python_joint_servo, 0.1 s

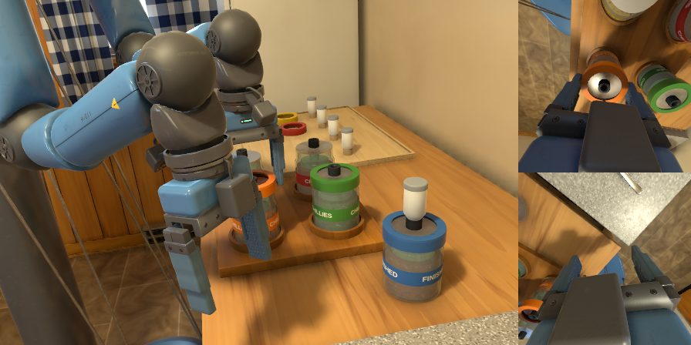R joints 36 -2 116 0 -106 0, 371 -431 125, 11 -8 -99, -60 -80 0, 94. L joints -52 28 76 0 -104 152, 397 -196 128, 0 0 -100, 99 16 0, 80. Torso joints 829. Base. Camera 416 -825 410, -1 92 -39, 99 -4 -10
right.servo_j([0.637, -0.033, 2.028, 0.000, -1.854, 0.005])
right.gripper.move(0.094)
left.servo_j([-0.914, 0.487, 1.333, 0.002, -1.822, 2.649])
left.gripper.move(0.080)
torso.move(0.829)
base.move(0.000, 0.000, 0.000)

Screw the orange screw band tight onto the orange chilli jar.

right.servo_j([0.635, -0.031, 2.026, -0.001, -1.853, 0.006])
left.servo_j([-0.913, 0.486, 1.316, 0.001, -1.805, 2.647])
left.gripper.move(0.072)
